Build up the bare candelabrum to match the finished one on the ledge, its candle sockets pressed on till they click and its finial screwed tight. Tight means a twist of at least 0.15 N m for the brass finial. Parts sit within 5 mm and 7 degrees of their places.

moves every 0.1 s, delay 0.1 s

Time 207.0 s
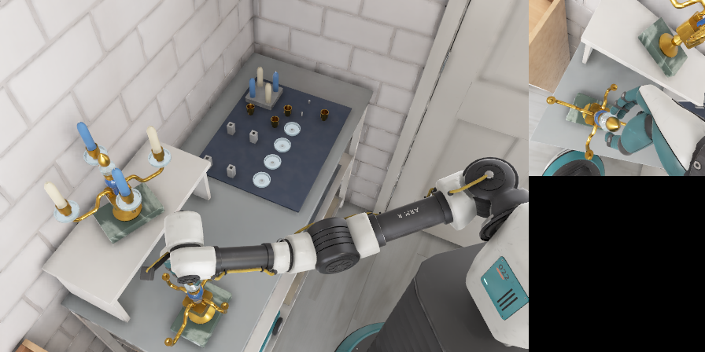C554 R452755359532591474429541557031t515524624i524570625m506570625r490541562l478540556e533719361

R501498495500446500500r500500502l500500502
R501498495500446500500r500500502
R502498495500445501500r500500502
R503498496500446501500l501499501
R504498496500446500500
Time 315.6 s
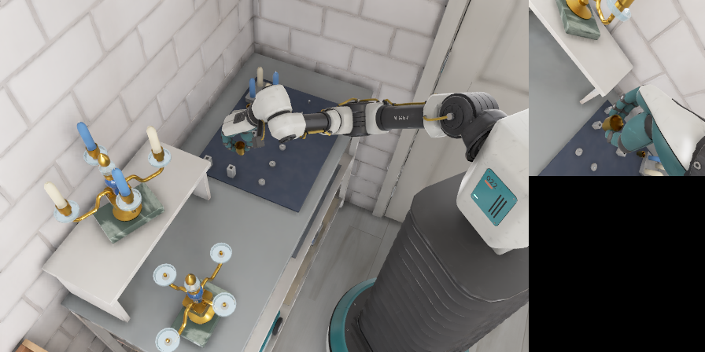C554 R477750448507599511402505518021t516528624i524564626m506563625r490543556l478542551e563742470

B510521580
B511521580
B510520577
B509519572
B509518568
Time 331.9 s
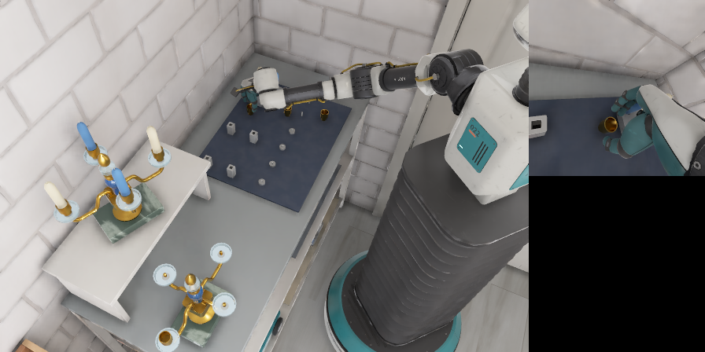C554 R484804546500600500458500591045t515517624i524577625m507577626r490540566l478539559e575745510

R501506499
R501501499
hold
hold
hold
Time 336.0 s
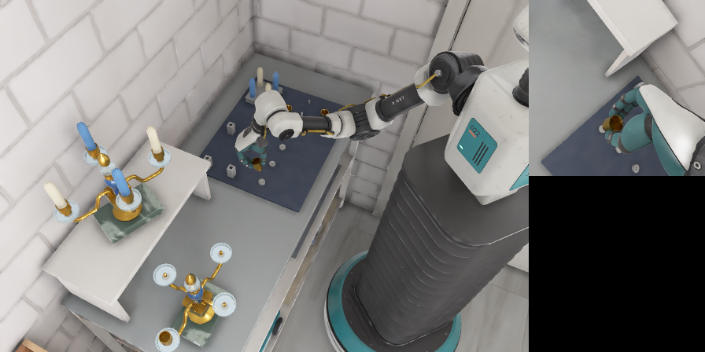C554 R490778459529595491405530508021t515527624i524564625m506563625r490542556l478542551e570758482

R490487460496481504500
R489487459496482504500
R488486458496482504500
R487486459497482505500
R487485458497482506500
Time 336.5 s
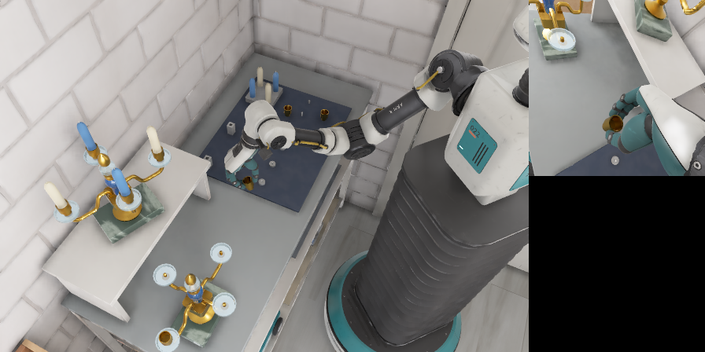C554 R483772438526596493406523473021t515527624i524564625m506563625r490542556l478542551e563757465

R487485457497482507500
R487484456497482507500
R487485456498482508500
R488485456498482508500
R488486455498483508500
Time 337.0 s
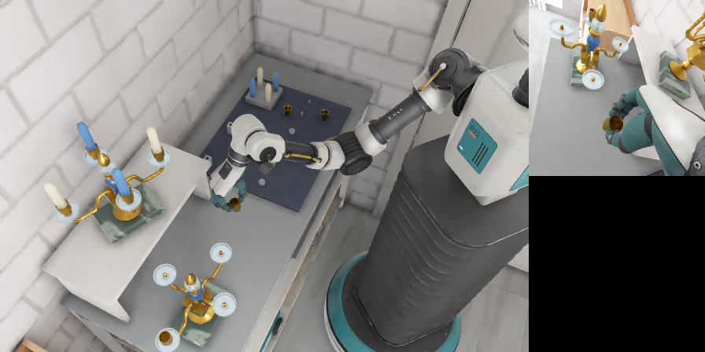C554 R475765415516599496419511443021t515527624i524564625m506563625r490542556l478542551e556751447

R488486454499483509500
R490488453499483510500
R492494457499484509500
R494503465500488507500
R496509478500492505500
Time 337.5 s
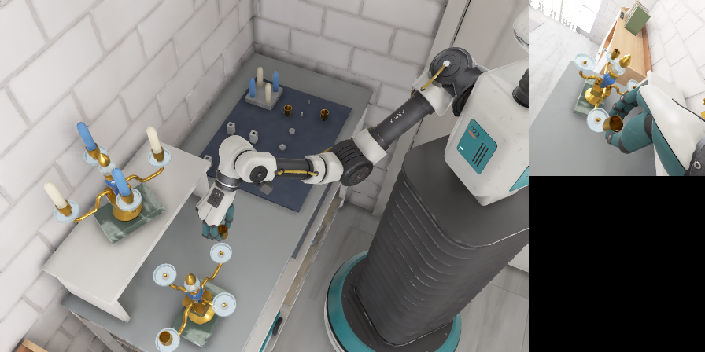C554 R468761392502600497439499421021t515527624i524564625m506563625r490542556l478542551e553741432

R499511491
R501509498
hold
hold
hold
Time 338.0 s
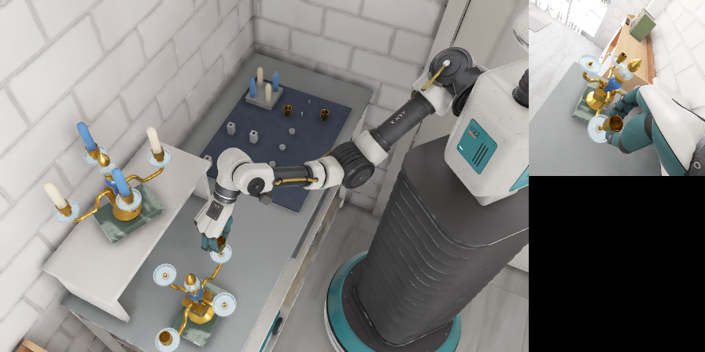C554 R467766388499600497443497418021t515527624i524564625m506563625r490542556l478542551e553741430

R502499498501500499500
R501501498502500498500
R500503497503500497500
R500504498
R501504499
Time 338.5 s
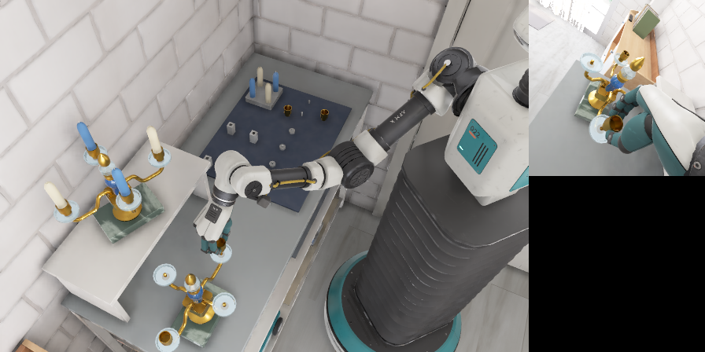C554 R467768387503600500443501418021t515527624i524564625m506563625r490542556l478542551e552739429

R501503500
R502503500
R502502500
R502502500
R501501499
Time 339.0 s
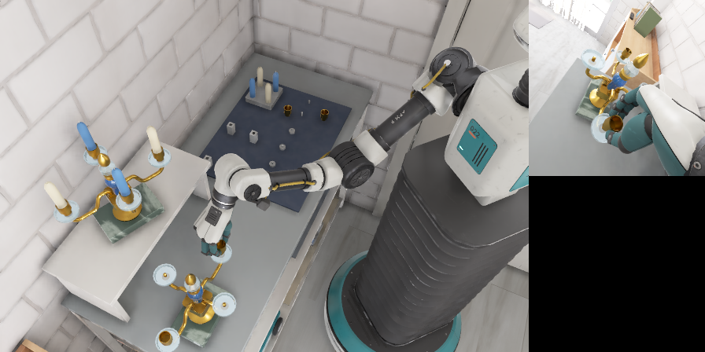C554 R467770387502600500443501418021t515527624i524564625m506563625r490542556l478542551e552739429

R501501499
R501500499
R502501500
R502501500
R501501500
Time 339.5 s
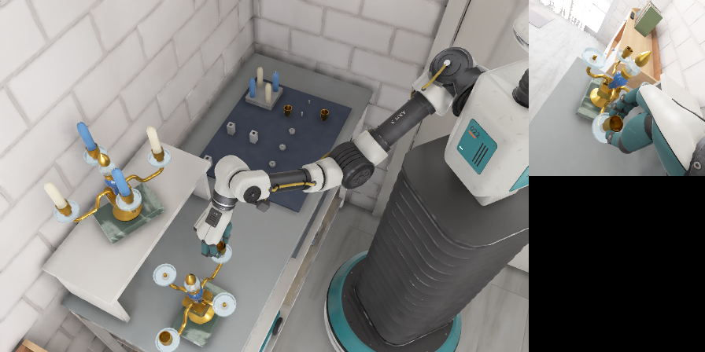C554 R467772387503600500443502418021t515527624i524564625m506563625r490542556l478542551e552739429

R501502499
R501502499
R502502499
R502501499
R502500499
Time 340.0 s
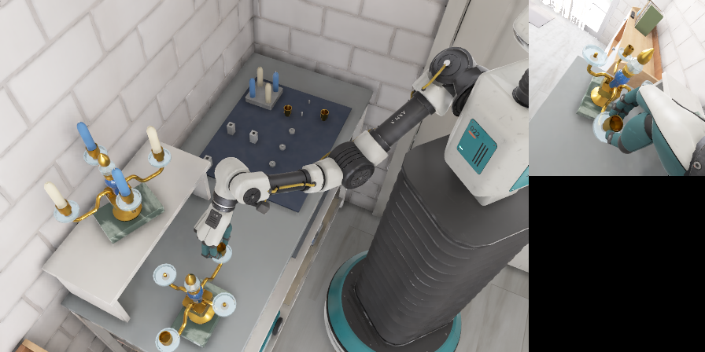C554 R467774387503600500443502418021t515527624i524564625m506563625r490542556l478542551e553740429

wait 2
Rt503522493i498488496m499489496
Rt504532487i497483494m499484493
R501500499t504533487r499501500
Ri497482494m499484493
R502502500t504533487
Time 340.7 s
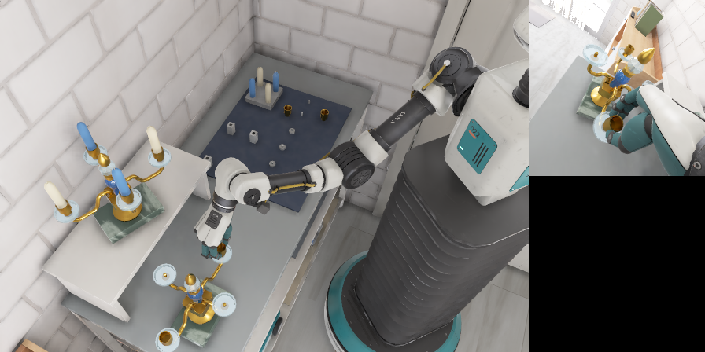C554 R467774387502600500443501418020t515528624i523563625m506563625r490542556l478542551e553740429

R502503499
R502504500
R501505500
R501507500
R502507500
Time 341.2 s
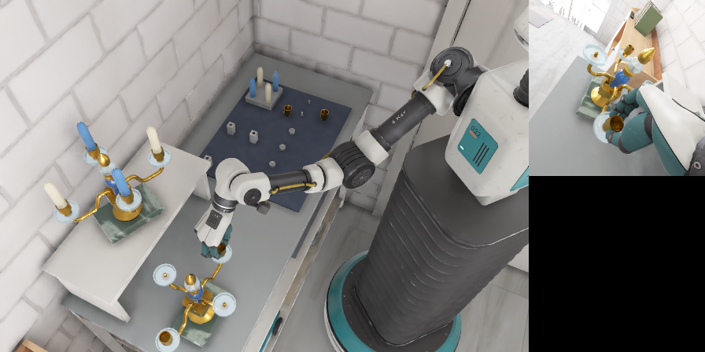C554 R467774387502600500443501418019t515528624i523563626m504562625r490543556l478542551e553740429

R502507499
R502508499
R500499499500500500500
R501498499
R501500499
